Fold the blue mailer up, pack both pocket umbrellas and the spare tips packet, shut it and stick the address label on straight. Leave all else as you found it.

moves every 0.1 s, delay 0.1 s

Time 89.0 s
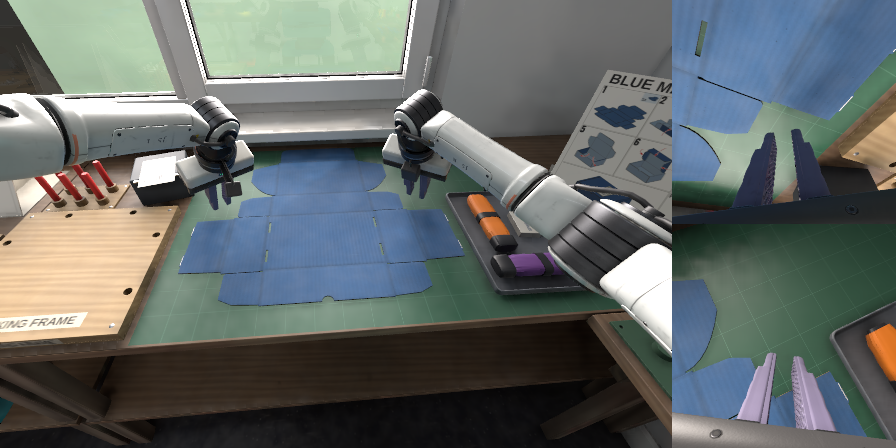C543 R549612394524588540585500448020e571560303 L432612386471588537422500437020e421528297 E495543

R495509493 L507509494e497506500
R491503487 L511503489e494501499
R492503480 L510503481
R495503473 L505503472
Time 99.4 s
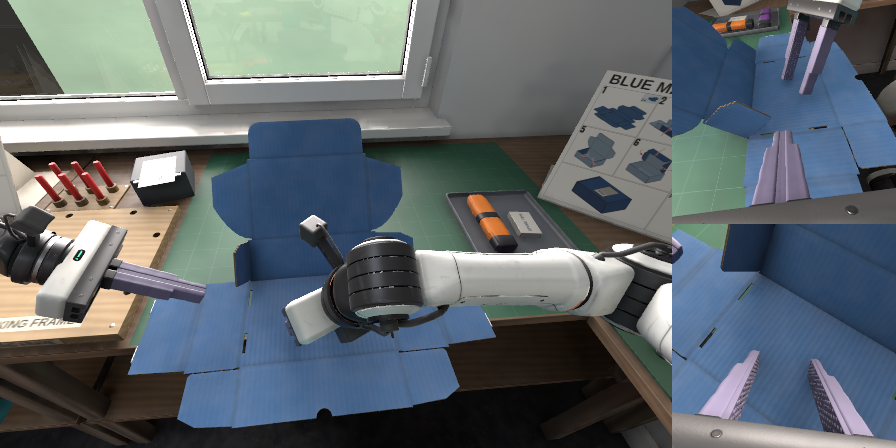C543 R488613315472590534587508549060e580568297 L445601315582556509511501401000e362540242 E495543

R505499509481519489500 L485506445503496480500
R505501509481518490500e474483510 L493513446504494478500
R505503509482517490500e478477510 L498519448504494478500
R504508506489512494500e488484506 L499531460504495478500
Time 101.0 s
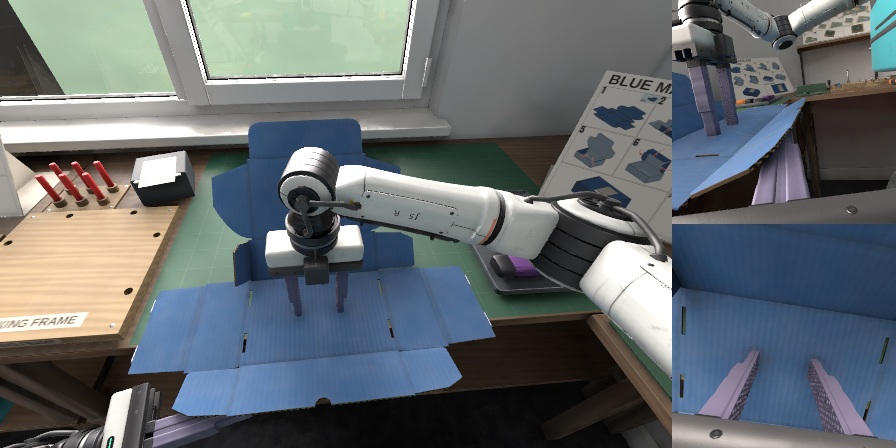C543 R491616321500600500600500509060e564558304 L469613284596498527527499404000e364558235 E495543

R500512500 L498474526496501517500
R500512500500499500500 L497484529495500519500
L496492532495500519500
L496497533495499516500
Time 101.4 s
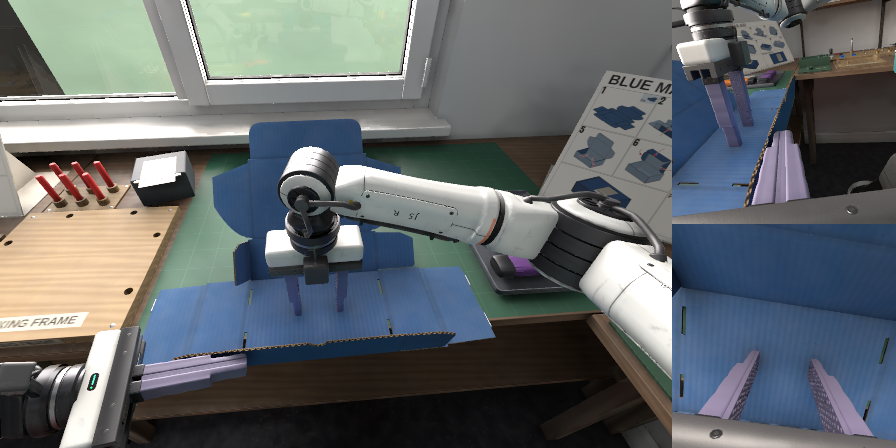C543 R491616321500600500600500509060e564558305 L468602293593526525526500403000e361546231 E495543

R500512499 L495504533498498509500
L495508529
L496508520
L497505509
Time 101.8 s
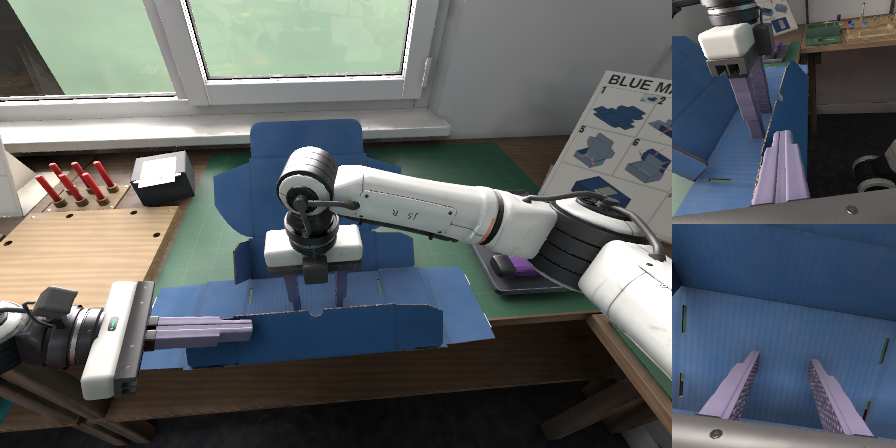C543 R491616321500600501600500509060e564558305 L467603305588541523525500403000e362544239 E495543

L499498491501498499500
L501493476501499496500
L503497468502500490500
L503504471504500484500
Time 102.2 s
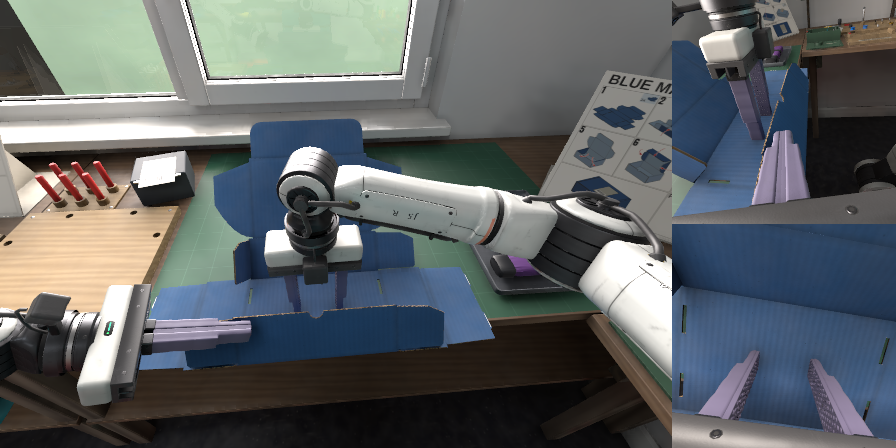C543 R491616321500600501600500509060e564558305 L467601301590537524526500403000e361544235 E495543

L501508476505500483500
L500509481504499485500
L494510486501501497500
L483512490497506513500
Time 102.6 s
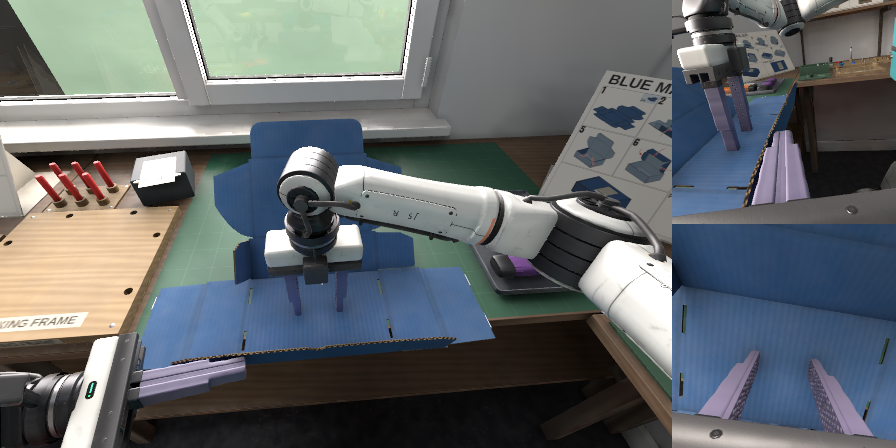C543 R491616321500600501600500509060e564558304 L468603290596514526526500403000e361549230 E495543

L475512492494508523500
L468513493494509526500
L462515494495510527500
L470513497496507520500
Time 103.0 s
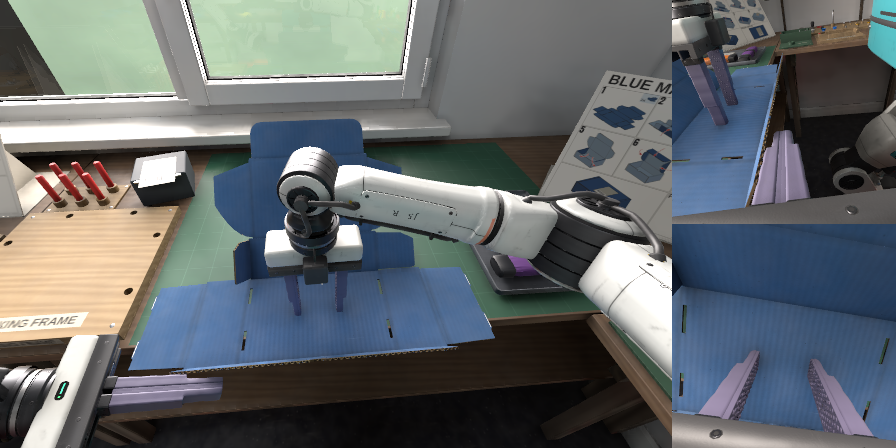C543 R491616321500600501600500509060e564558305 L458608286590541515516501401000e360542224 E495543

L486507500498503509500
hold
hold
L494497518500501500500
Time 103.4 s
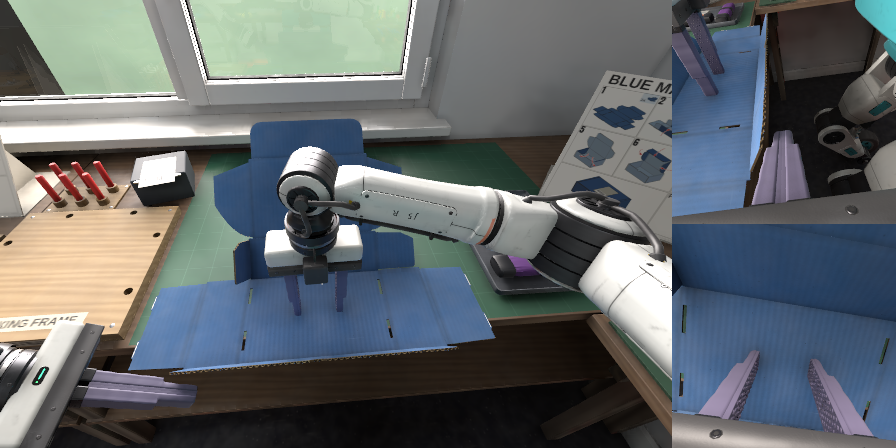C543 R491616321500600501600500509060e564558304 L450611285582557508509500400000e360540222 E495543

L490494536500502500500
L496493543e502506536
L505492542e504503536
L518490535e506504534
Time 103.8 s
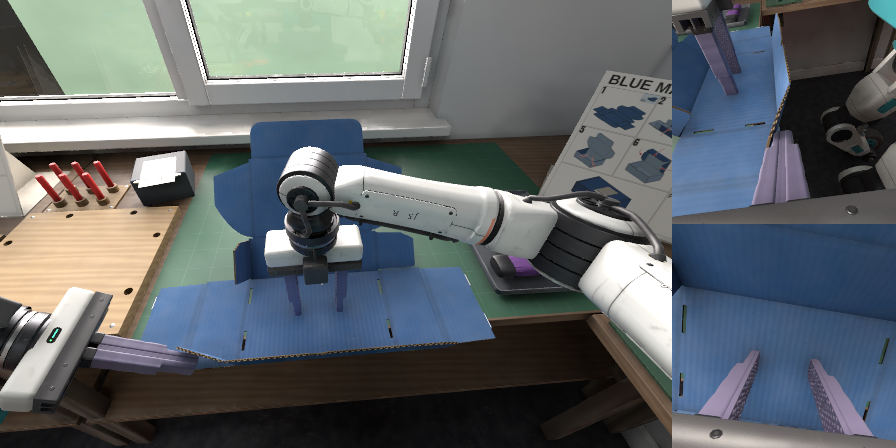C543 R491616321500600501600500509060e564558304 L448609297582557505507500400000e360543231 E495543

L530492524
L539498512
L542506501
L537511491
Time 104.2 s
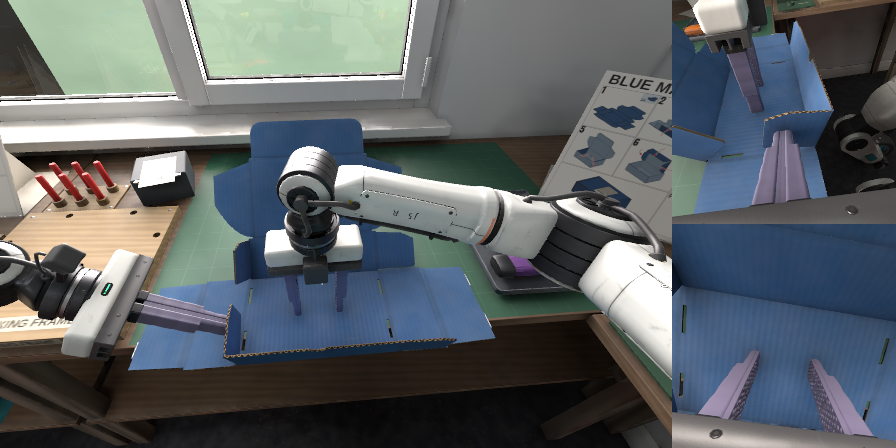C543 R491616321500600501600500509060e564558304 L460606307582557506507500400000e363544245 E495543

L528513486
L518511485500500500500
L508506489
L495497504
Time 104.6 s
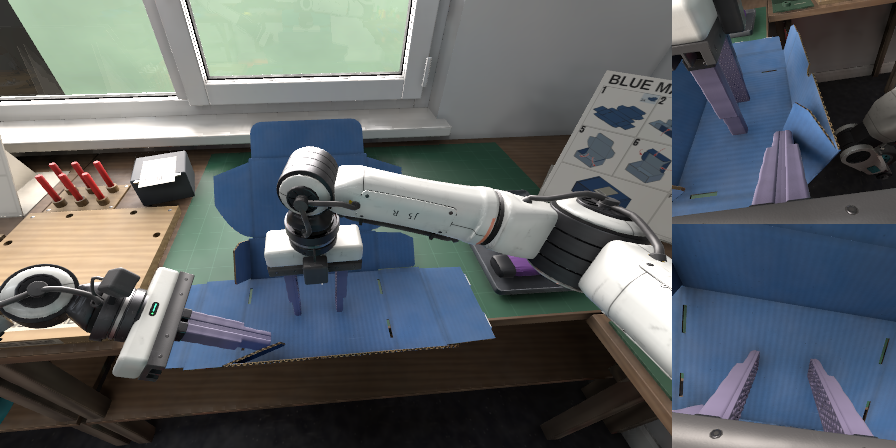C543 R491616321500600501600500509060e564558304 L473610302582557506507500400000e365547250 E495543

L482489517
L471487518
L465489512
L465493504
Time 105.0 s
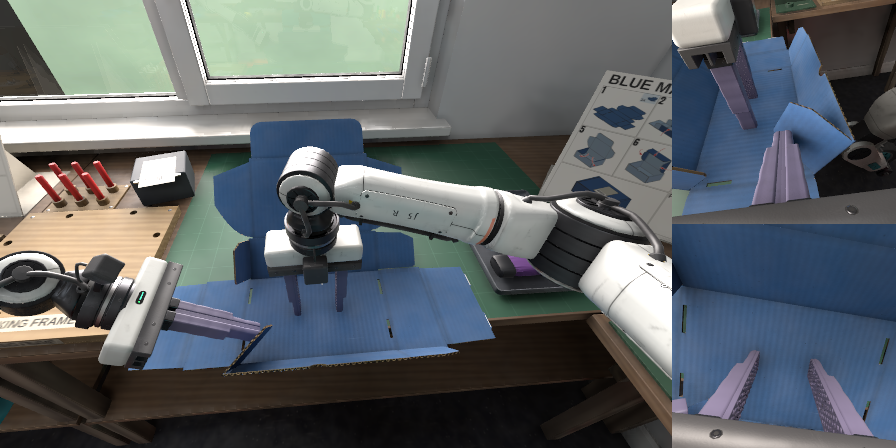C543 R491616321500600501600500509060e564558304 L466607306582557506507500400000e364546248 E495543

L467496496500499500500
L459495485500493500500
L449494475500486499500
L444498473500484499500
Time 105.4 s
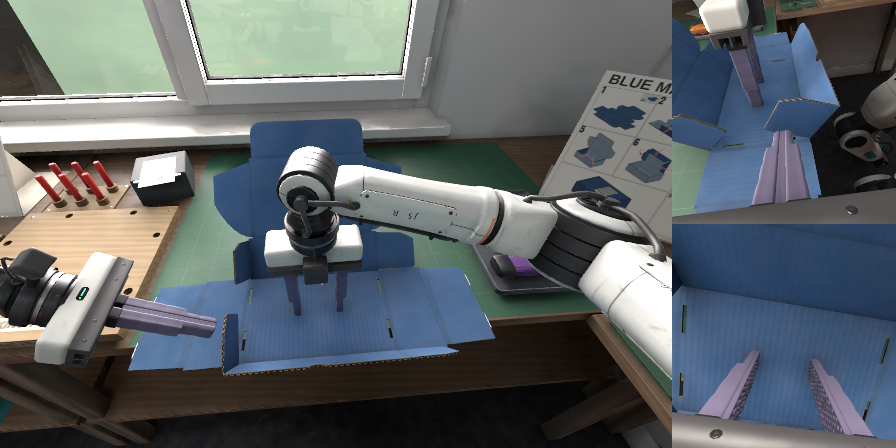C543 R491616321500600501600500509060e564558304 L450604304581557510512500401000e361543234 E495543

L443505476500484499500
L442512480500483498500e508487447
L444520483500483499500e509493459
L461536490500483499500e506499478
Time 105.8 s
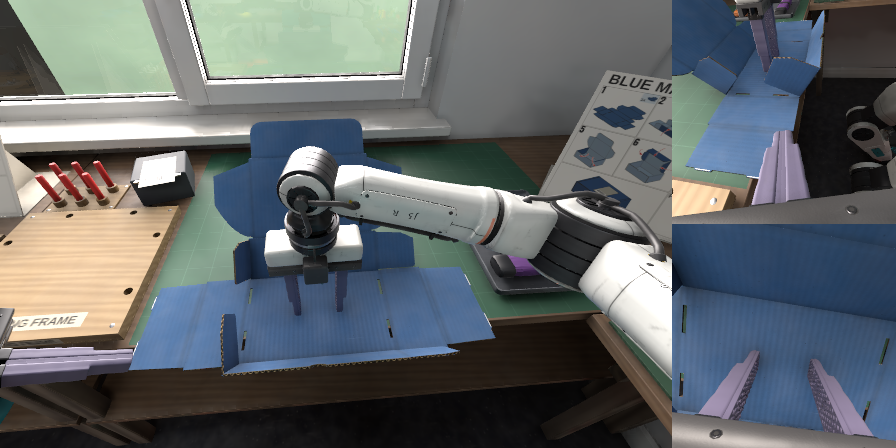C543 R491616321500600501600500509060e564558305 L424605293577555531537501407000e361535206 E495543

L484550499500484499500
L514547515499491500500
L534529528
L530499521
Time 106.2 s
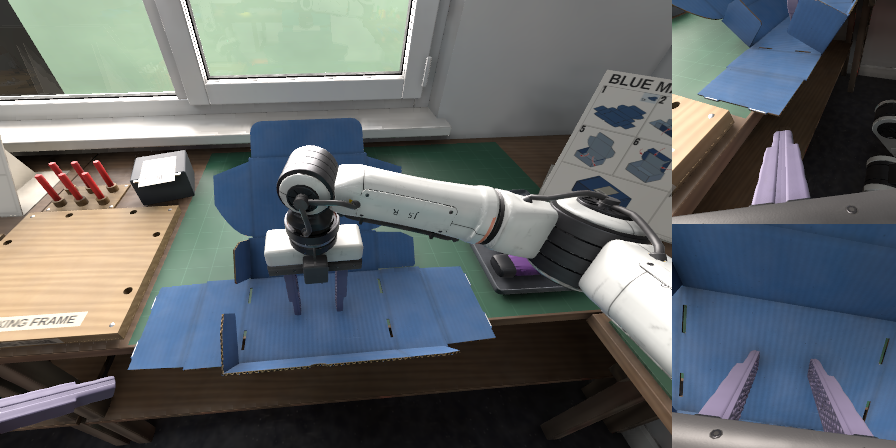C543 R491616321500600501600500509060e564558305 L417622294570554547556500417000e361537206 E495543

L516472508500500500500
L509461502502503498500
L512460504502508496500
L517456508502513496500
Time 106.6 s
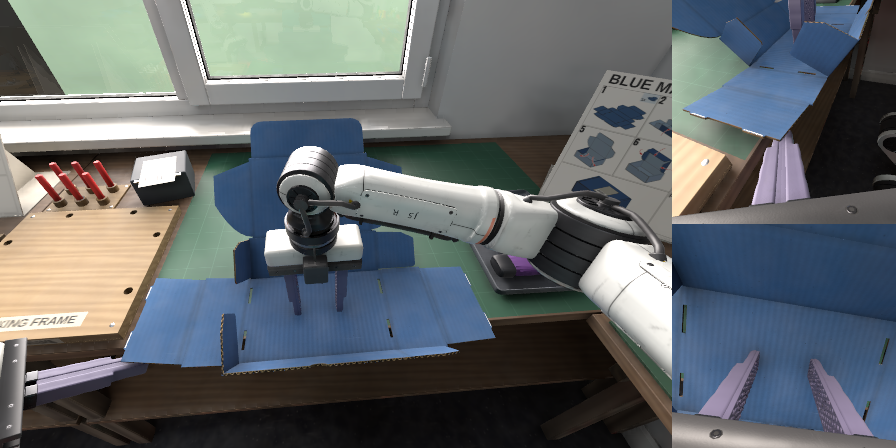C543 R491616321500600501600500509060e564558305 L426614299571553546554500416000e361537208 E495543

L522452511501517498500
L531453513500518499500
L540458514500518500500
L547468513500517500500
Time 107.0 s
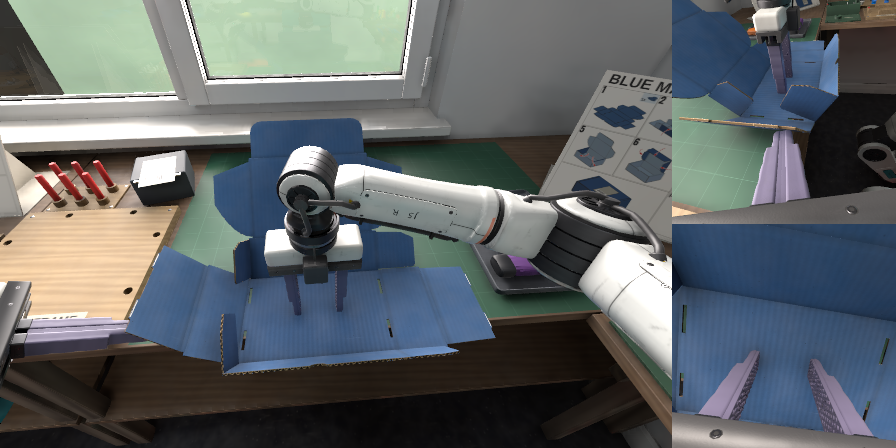C543 R491616321500600501600500509060e564558305 L436594302582550529534500406000e360537215 E495543

L549478511500514499500e501503550
L544488508500511499500e504500545
L536495505500509499500e505500536
L523500503
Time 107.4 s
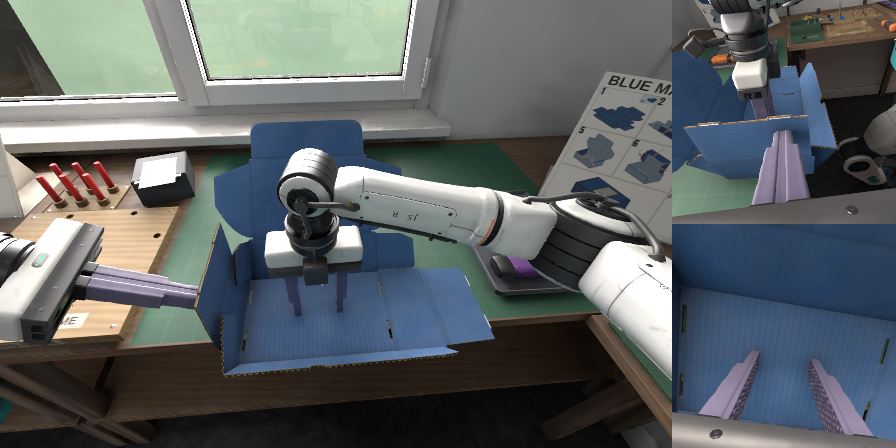C543 R491617321500600501600500509060e564559304 L456585306586550510512500401000e361540236 E495543

L508501502500501500500
L482502501
L459504501
L449508501
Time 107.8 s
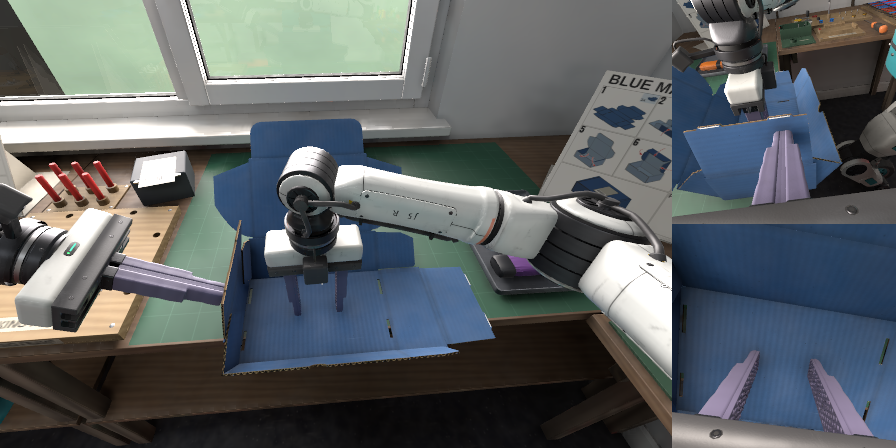C543 R491616321500600501600500509060e564558304 L459584307586551506507500400000e361540240 E495543

L451513500
L454516500
L457518500
L461516500
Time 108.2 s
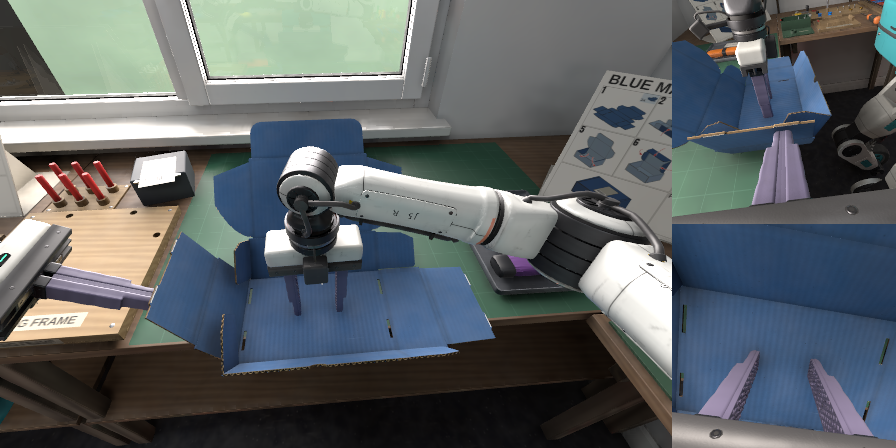C543 R491616321500600501600500509060e564558304 L438589307586550507508500400000e360540232 E495543

L466510501
L477486504500500502500
R501509498499499500460 L491463508500500504500
R502496498499499500460 L516462512499500509500
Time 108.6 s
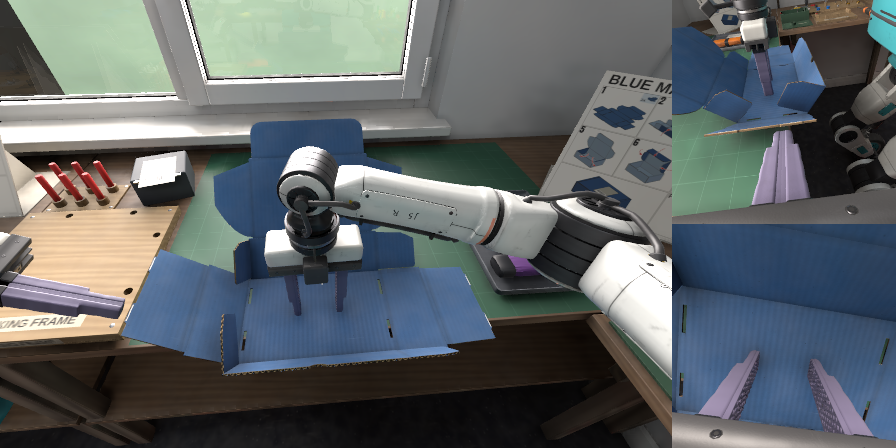C543 R491616321500600501600500509060e564558304 L424590307586550507508500400000e360540230 E495543

R505479497499501501460 L539475514498500513500e502492522
R513463500496508505500e521482502 L551487512498500515500e505490531
R522461501490517508500e533480500 L554497509499500515540e508489537
R532471505486523510461 L555503509499500515540
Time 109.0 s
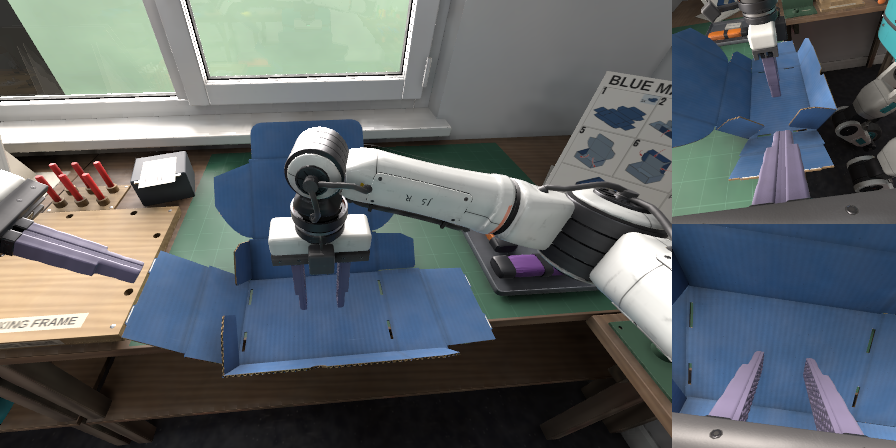C543 R494608320497600498600503504039e568554305 L437578312576565505507500400000e361537238 E495543

R538482508485526512500 L555504509499500515540
R542491509484527513500 L555504509499500515540
R543493509484527513500 L554506508499499515540e534477556
R544493509484527512500 L550517507499499515530
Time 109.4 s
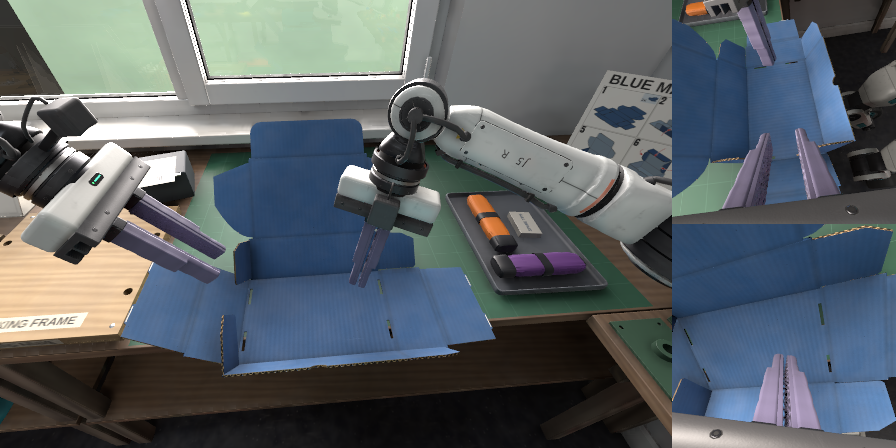C543 R510599323475595482592517464000e589554298 L461579316558581504507500400040e370531260 E495543

R543493509484527512500 L544529506499500514500
R542493511484527512500 L536541504499500509500
R541495514485527512500 L528550502
R537498521485527513500 L519555502
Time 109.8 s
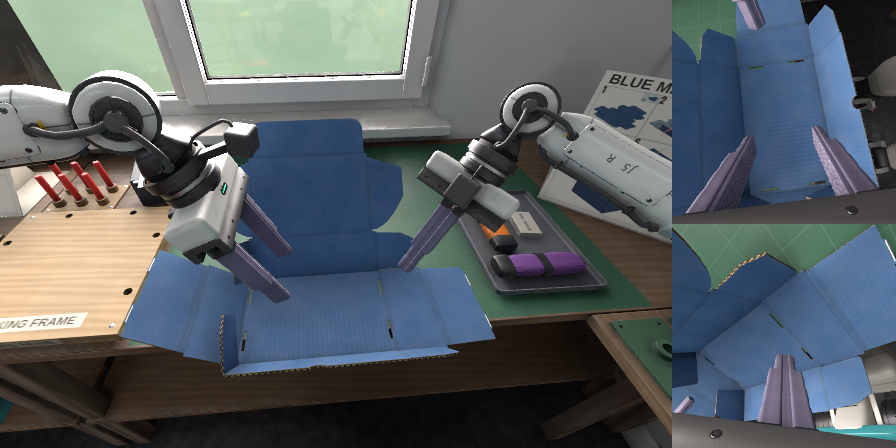C543 R529595327448582477565520426000e608557285 L481591318540591502507500400070e388525280 E495543

R531503528484527513500 L513555501e511522511
R523507535484527512500 L506542500
R517511539486525511500 L501525500
R510522542490518508500 L499516500
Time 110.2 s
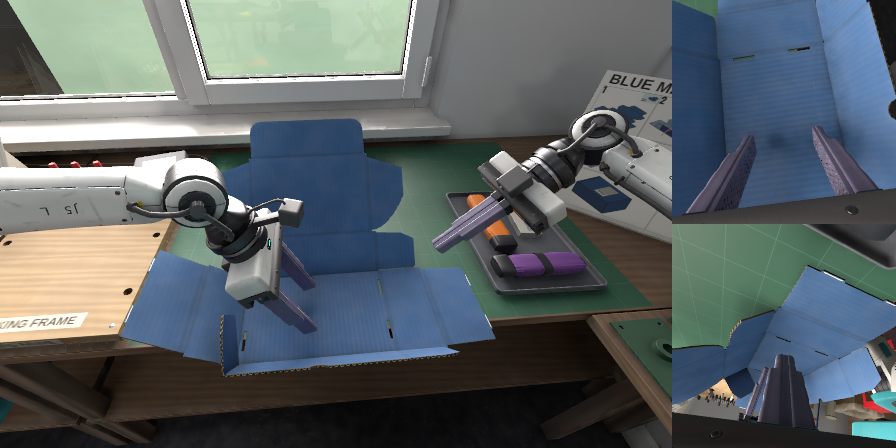C543 R543596338425565486525508404000e615560276 L488613318540591502507500400070e394534286 E495543

R503532542495510504500 L499512500
R494537528 L499510500
R488535513
R491522504
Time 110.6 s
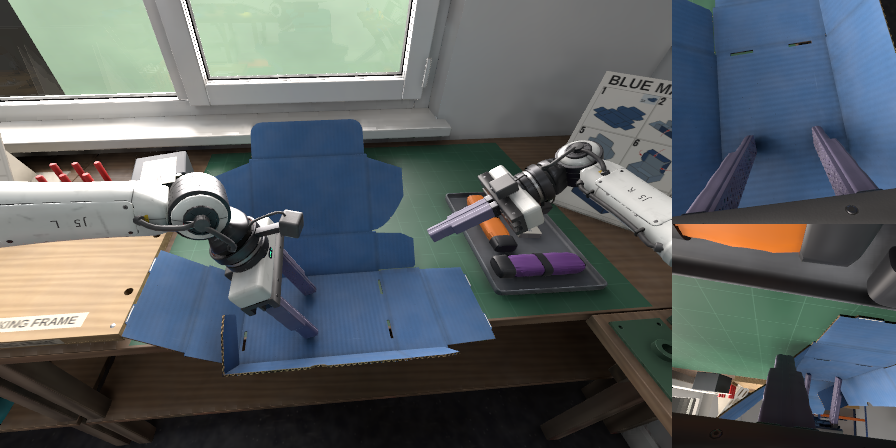C543 R546607354418557494507500400000e606565284 L488615319541591503507500400070e394536286 E495543

hold
hold
hold
R478502499
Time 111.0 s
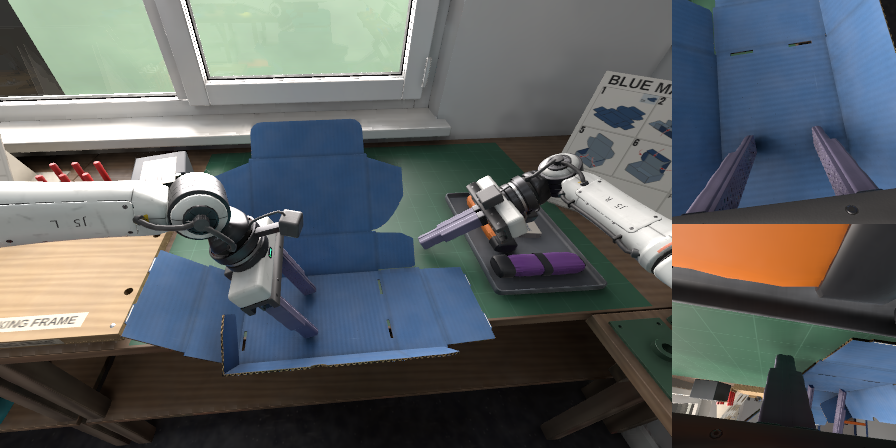C543 R543613355418557494507500400000e604567285 L488615319541591503507500400070e394536286 E495543

R461502495
R472497483
R493490470
R499483463
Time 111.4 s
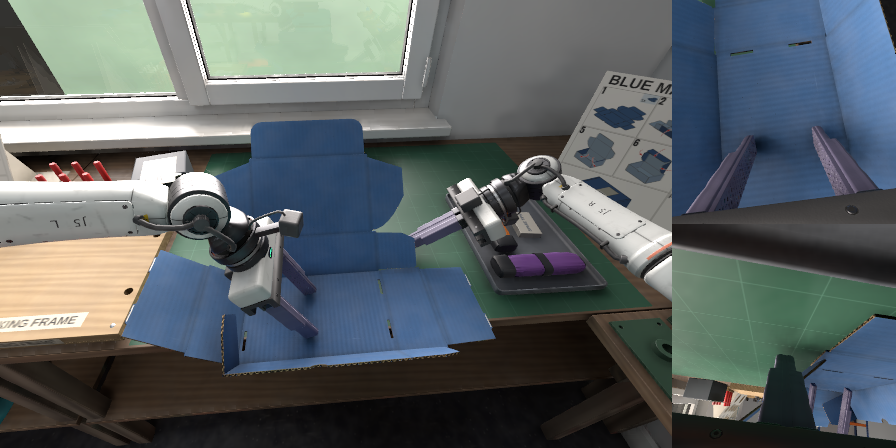C543 R533612352419558494508500400000e605569283 L488615318541591503507500400070e394536286 E495543

R493480464e527490477
R481480473
R470485482
R461495491
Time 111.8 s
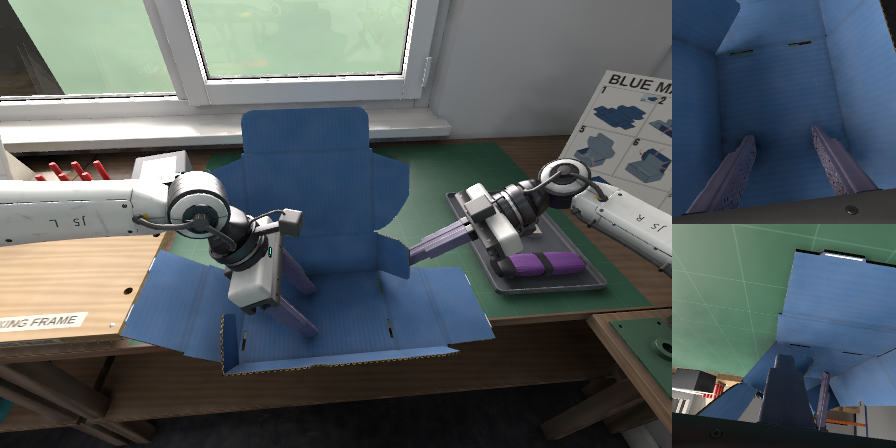C543 R528604337419558495507501400000e616566273 L488615319541591503507500400070e394536286 E495543

R457506498
R463515505
R472518509
R483516511
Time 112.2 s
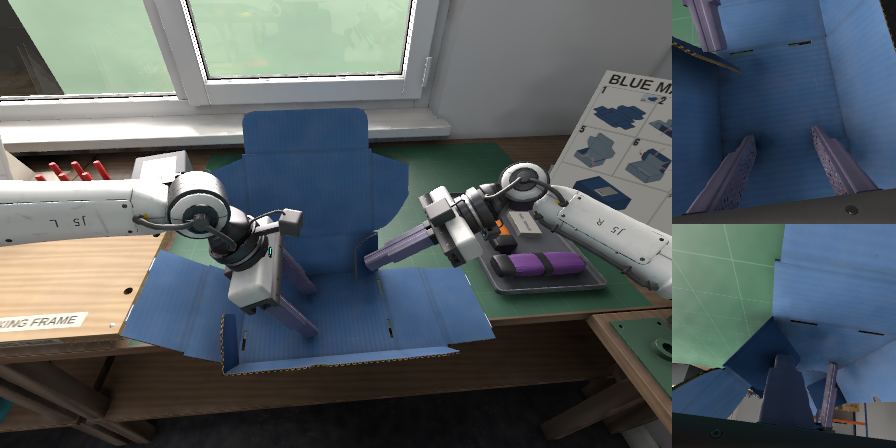C543 R512605336419558494508500400000e609569278 L488615319541591503507500400070e394536286 E495543

R492511509
R505497499
R517484490
R529481491
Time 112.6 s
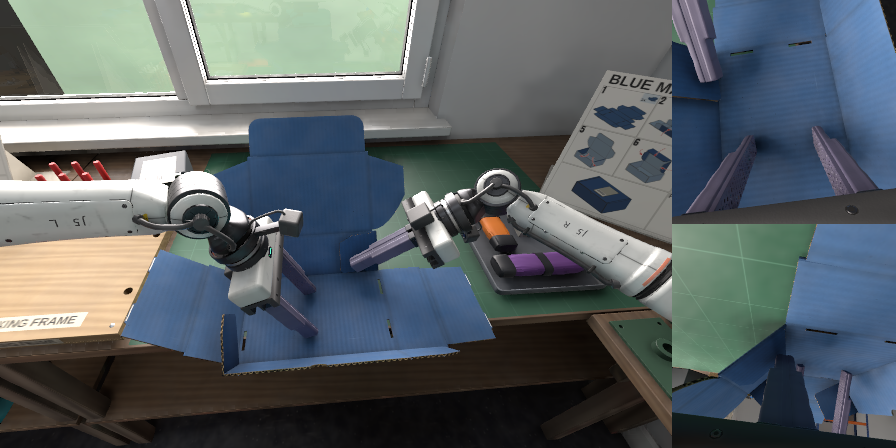C543 R508609338418558494508500400000e606571281 L488615319541591503507500400070e394536286 E495543

R535485495
R534491501
R532496502
R536502488
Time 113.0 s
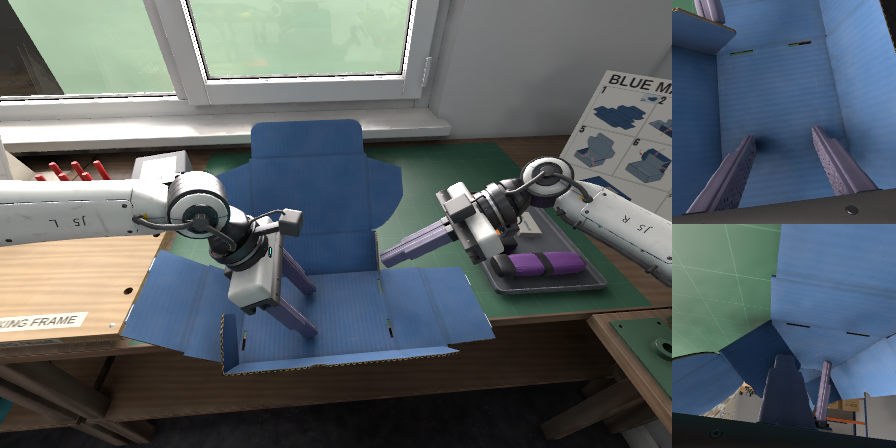C543 R522602335419558495507501400000e614566274 L488615319541591503507500400070e394536286 E495543

R540506471
R541508461
R538507457
R529507452
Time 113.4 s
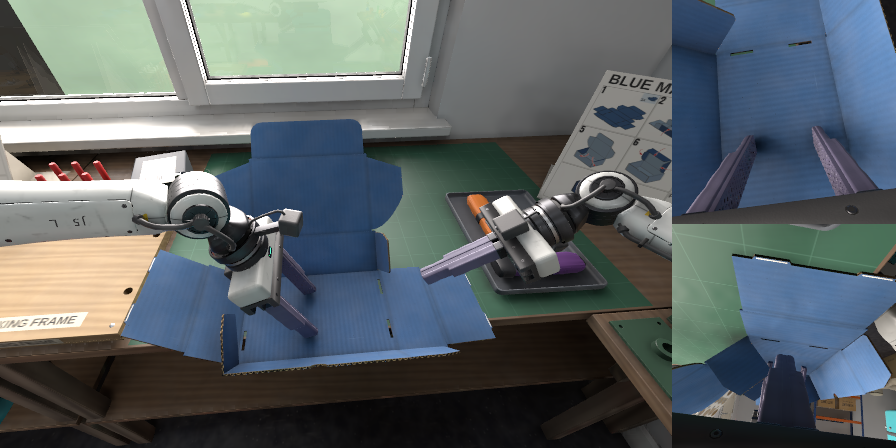C543 R538603324419558495507501400000e625561260 L488615319541591503507500400070e394536286 E495543

R520507448
R512507445
R503508447
R481512463
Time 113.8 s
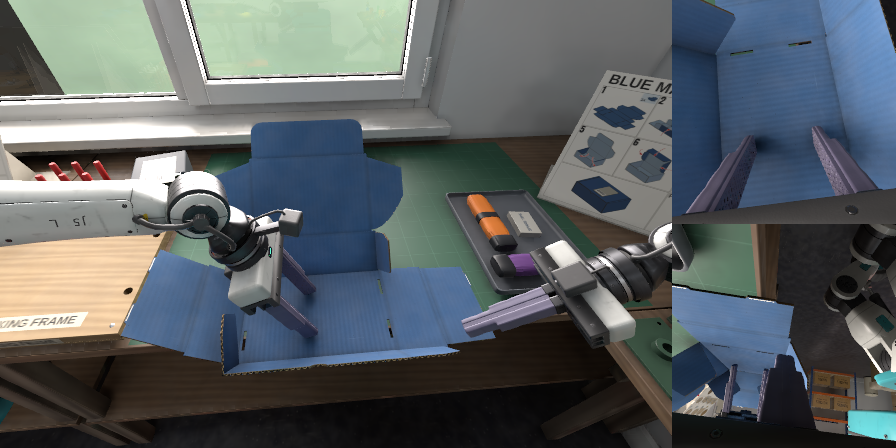C543 R548606301419558495507501400000e634543241 L488615319541591503507500400070e394536286 E495543

R463514484
R470507511
R487497533 L499510500
R492491541e490529525
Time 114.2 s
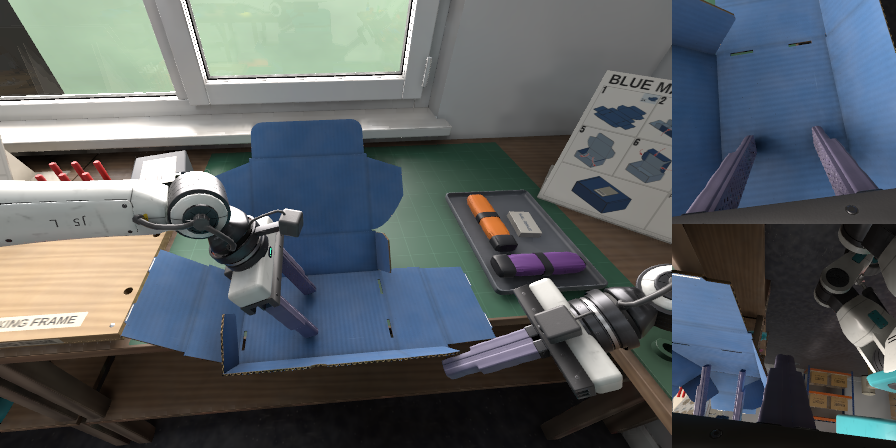C543 R538611292418557494507500400000e634545242 L488615319541591503507500400070e394536286 E495543

R486489539
R476488530
R467490518
R460497505
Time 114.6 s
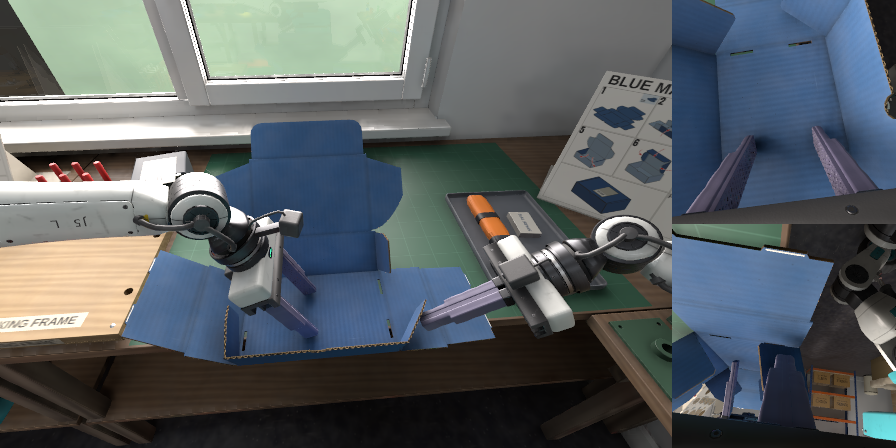C543 R530606309419558493508500400000e629557253 L488615319541591503507500400070e394536286 E495543

R458506495500501501500
R465512486
R475514482
R485512483
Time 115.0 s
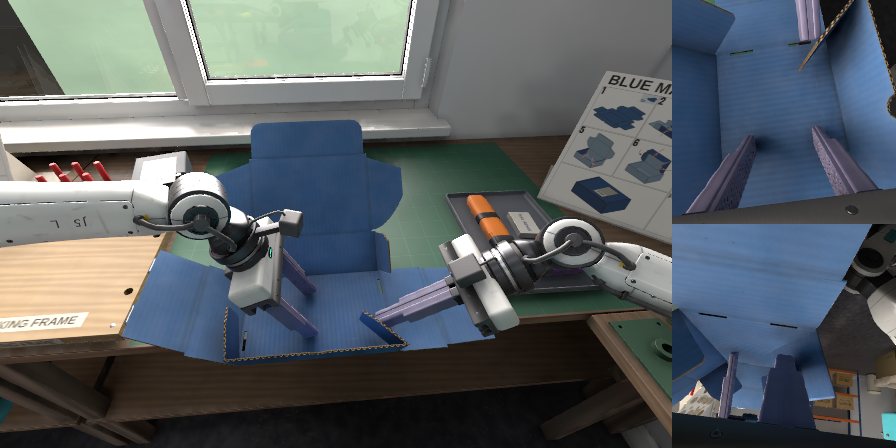C543 R514607308418557494507500400000e623565261 L488615319541591503507500400070e394536286 E495543

R493507489
R504497504
R514488518
R526485522
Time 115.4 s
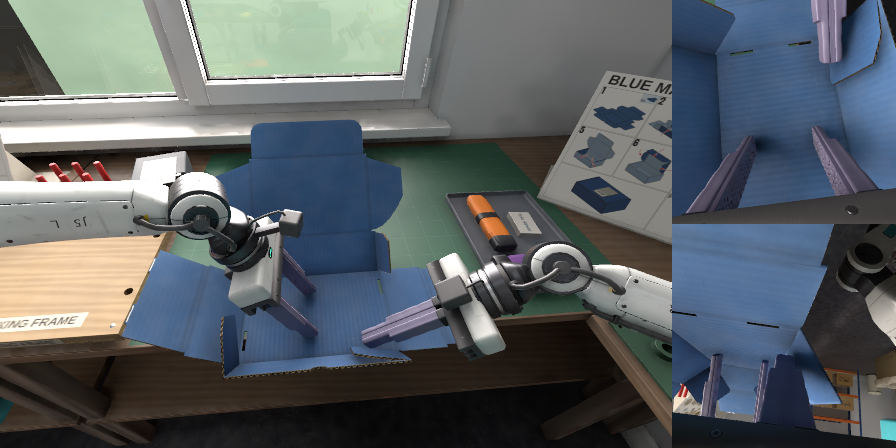C543 R510610304418557494507500400000e623566260 L488615319541591503507500400070e394536286 E495543

R533488517
R533492509
R531494504500499498500
R527486507498498488500
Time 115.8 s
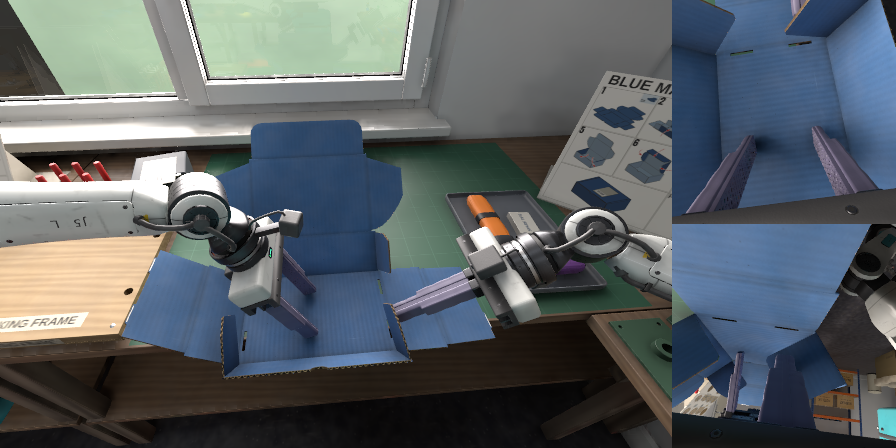C543 R523604311418557494507500400000e626561257 L488615319541591503507500400070e394536286 E495543

R522475513496497478540
R516470520496497472540
R511470524496497471540
R500473527496497471540e455482565
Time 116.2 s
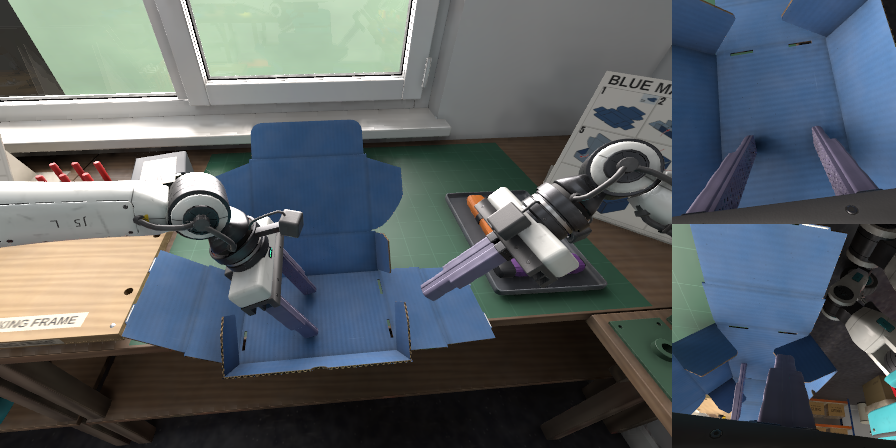C543 R533594315437577488510493401000e623556267 L488615319541591503507500400070e394536286 E495543

R488477529496497471540e443473566
R477485529497497471540e434463560
R471493525497496472540e430454549
R474502517498497476540e438462532
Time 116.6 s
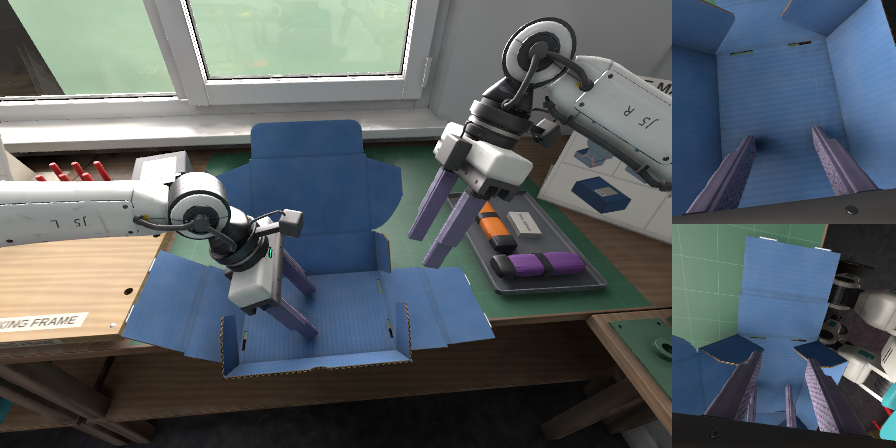C543 R530585327474595480510482402065e601545294 L488616319541591503507500400070e394536286 E495543

R480508509499498482540e453475518
R489508504500499490524
hold
hold
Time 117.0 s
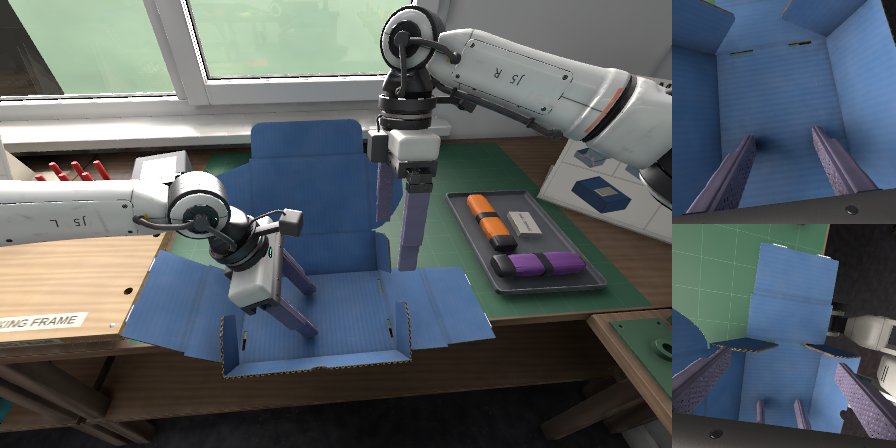C543 R521586331502597476507476403128e580533304 L488615319541591503507500400070e394536286 E495543

hold
hold
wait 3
R500502501
hold
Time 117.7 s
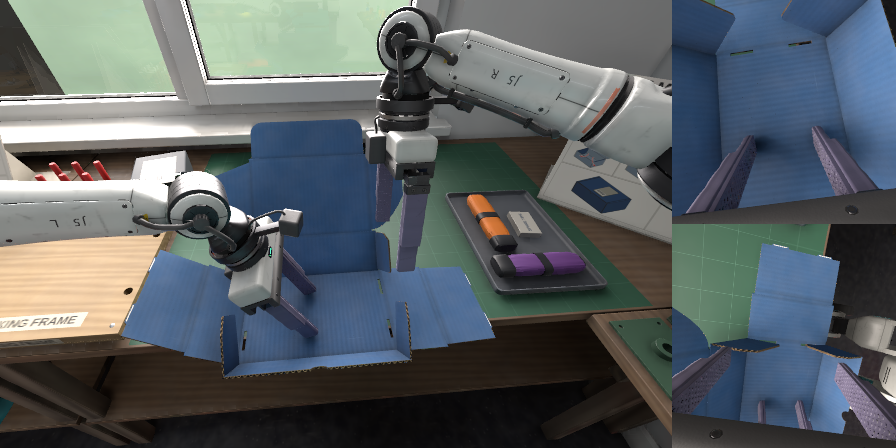C543 R521586332502597477507477403128e580533304 L488615319541591503507500400070e394536286 E495543

R500501501
hold
R500505502
R499514504499500500500e499498500
R500519503e500498500
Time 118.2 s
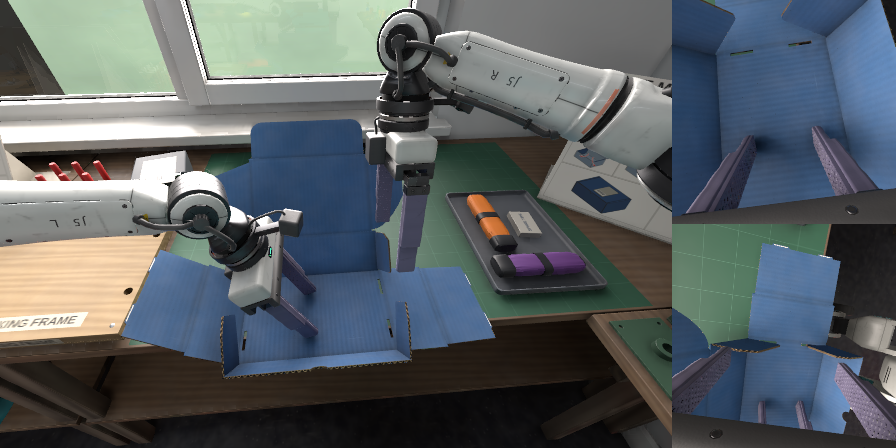C543 R521587332502597477507477403128e580534304 L488615319541591503507500400070e394536286 E495543

R500517499e503501499
R501512492e509504497
R502504485501500500500
R502503478500500500500
